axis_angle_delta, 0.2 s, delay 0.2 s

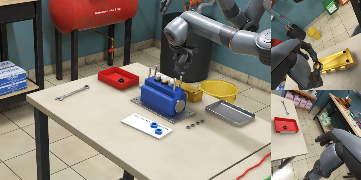R 480 -175 263, 0 0 -100, 100 0 0, 96, tips 17 -13 122, 29 106 123, 6 107 125, -18 107 121. L 467 118 112, 12 -6 -99, 45 89 -1, 9, tips 17 -27 108, 25 -62 109, 6 -44 64, -13 -42 56. Base. Camera 633 1745 787, 0 -90 -43, -100 -3 5

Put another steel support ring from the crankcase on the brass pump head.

right position: 0.0 0.0 0.0
left position: -2.0 -2.9 -5.4; rotation: -0.82 -0.57 -0.03 0.2; gripper: 0.0; thumb: 0.0 -0.2 -0.2; index: 0.0 0.5 -0.2; middle: 0.0 0.0 0.0; ring: 0.0 0.0 0.0
base: 0.0 0.0 0.0
